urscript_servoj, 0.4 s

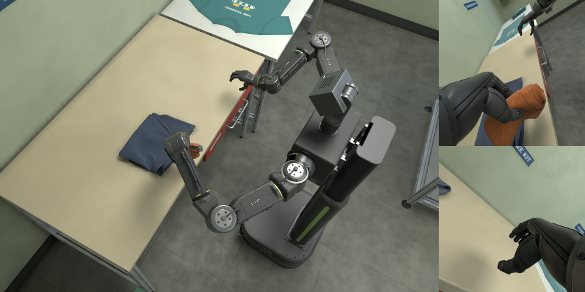R joints 101 55 -112 134 16 -74 98, 527 -165 932, 50 -1 -87, 87 0 50, 50, tips 13 8 104, 18 71 105, 3 70 105, -10 71 102, -23 73 92. L joints 84 69 -65 99 111 -76 -25, 495 283 1001, -5 -6 -100, -55 83 -2, 13, tips 13 -16 105, 17 -42 105, 4 -41 107, -11 -41 103, -23 -59 91. Torso joints 621. Base. Camera 53 828 2158, 25 -46 -86, -84 -54 5
servoj([1.7649, 0.9637, -1.9588, 2.3328, 0.2757, -1.2918, 1.7176]) # right
rq_move(98) # right
set_thumb([0.013, 0.008, 0.104]) # right
set_index([0.018, 0.071, 0.105]) # right
set_middle([0.003, 0.070, 0.105]) # right
set_ring([-0.010, 0.071, 0.102]) # right
set_little([-0.023, 0.073, 0.092]) # right
servoj([1.4654, 1.2096, -1.1381, 1.7236, 1.9336, -1.3318, -0.4358]) # left
rq_move(215) # left
set_thumb([0.013, -0.016, 0.105]) # left
set_index([0.017, -0.042, 0.105]) # left
set_middle([0.004, -0.041, 0.107]) # left
set_ring([-0.011, -0.041, 0.103]) # left
set_little([-0.023, -0.059, 0.091]) # left
set_torso([0.621])
set_base([0.000, 0.000, 0.0000])

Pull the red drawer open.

servoj([1.7630, 0.9624, -1.9594, 2.3253, 0.2761, -1.2851, 1.7170]) # right
set_little([-0.023, 0.072, 0.092]) # right
servoj([1.4657, 1.2031, -1.1396, 1.7159, 1.9311, -1.3331, -0.4360]) # left
rq_move(255) # left
set_thumb([0.014, -0.037, 0.101]) # left
set_index([0.016, -0.032, 0.102]) # left
set_middle([0.004, -0.034, 0.103]) # left
set_ring([-0.010, -0.039, 0.102]) # left
set_base([-0.093, 0.016, 0.0650])
